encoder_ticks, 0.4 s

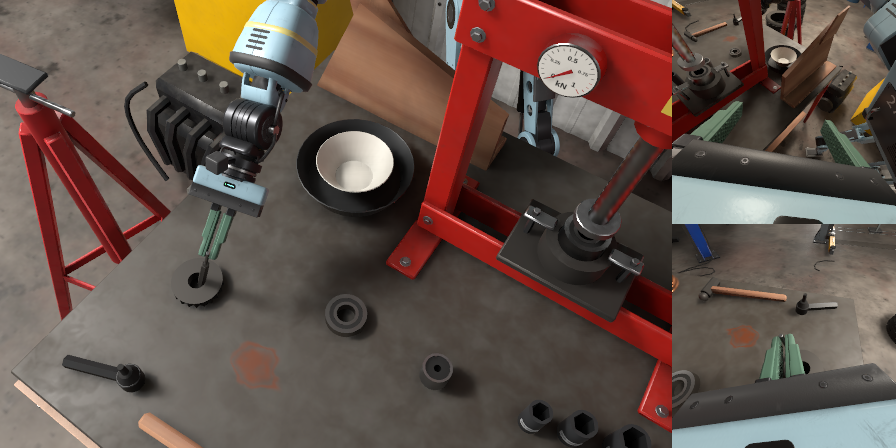R joints -31 121 1 57 -19 0 -30, 586 -796 143, 71 -46 -53, -42 -88 20, 6. L joints 94 29 -40 110 -75 80 -28, 436 20 325, -9 -82 -57, -98 19 -11, 110. Torso joints 422. Camera 1072 -698 947, -52 11 -84, 18 98 1
1696,3426,2056,2697,1829,2048,1709,6,3119,2380,1589,3297,1196,2962,1734,110,422

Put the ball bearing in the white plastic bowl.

1740,3490,1966,2790,1877,1983,1747,0,3119,2380,1589,3297,1196,2962,1734,110,422
